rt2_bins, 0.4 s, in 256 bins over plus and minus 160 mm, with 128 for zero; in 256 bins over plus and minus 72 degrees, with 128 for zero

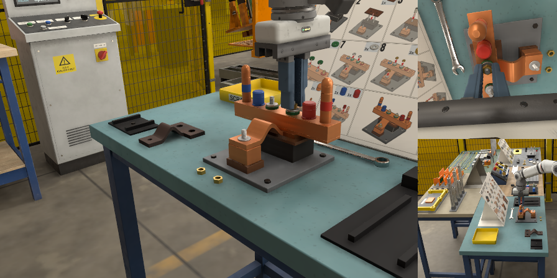R 621 -356 952, 1 0 -100, -99 -14 -1, 13. Base. Camera 253 -817 1120, 40 84 -36, 89 -45 -6

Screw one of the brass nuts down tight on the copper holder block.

0 128 128 128 128 128 107 255 128 128 128
